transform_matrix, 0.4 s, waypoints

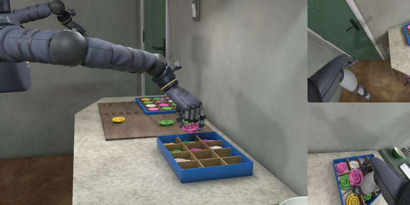R 608 -441 85, 11 8 -99, 62 -79 1, 32, tips 15 14 124, 15 77 125, 6 45 63, -10 42 56, -22 42 51. L 380 480 265, 0 0 -100, -88 -48 0, 96, tips 15 12 123, 21 -106 124, 4 -106 125, -13 -107 122, -28 -104 102. Base. Camera 148 -1454 436, 31 92 -24, 95 -32 0
right matrix: 0.779 0.616 0.113 0.608 0.611 -0.788 0.082 -0.441 0.139 0.005 -0.990 0.085; gripper: 0.032; thumb: 0.015 0.014 0.124; index: 0.015 0.077 0.125; middle: 0.006 0.045 0.063; ring: -0.010 0.042 0.056; little: -0.022 0.042 0.051
left matrix: 0.479 -0.878 -0.001 0.380 -0.878 -0.479 -0.004 0.480 0.003 0.003 -1.000 0.265; gripper: 0.096; thumb: 0.015 0.012 0.123; index: 0.021 -0.106 0.124; middle: 0.004 -0.106 0.125; ring: -0.013 -0.107 0.122; little: -0.028 -0.104 0.102
base: 0.000 0.000 0.000

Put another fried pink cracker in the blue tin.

right matrix: 0.759 0.636 0.139 0.602 0.626 -0.772 0.111 -0.535 0.178 0.003 -0.984 0.081; gripper: 0.017; thumb: 0.016 0.026 0.123; index: 0.016 0.066 0.123; middle: 0.006 0.044 0.064; little: -0.021 0.041 0.052
left matrix: 0.479 -0.878 -0.001 0.380 -0.878 -0.479 -0.004 0.479 0.003 0.003 -1.000 0.265
